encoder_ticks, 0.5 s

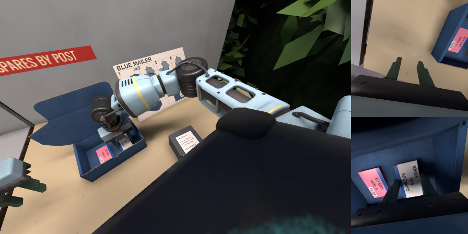R joints 110 16 -104 84 -91 75 -110, 516 -46 30, 1 1 -100, -3 -100 -1, 50. L joints 127 47 -107 113 -83 81 -116, 449 218 132, -1 1 -100, 0 -100 -1, 40. Torso joints 447. Base. Head -40 48. Camera 150 -51 509, 51 -43 -74, -64 -77 0
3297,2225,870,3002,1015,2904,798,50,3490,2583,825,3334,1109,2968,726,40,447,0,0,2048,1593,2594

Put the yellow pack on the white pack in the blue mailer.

3315,2228,883,3007,1034,2928,790,94,3491,2583,825,3335,1109,2969,726,40,447,0,0,2048,1594,2594
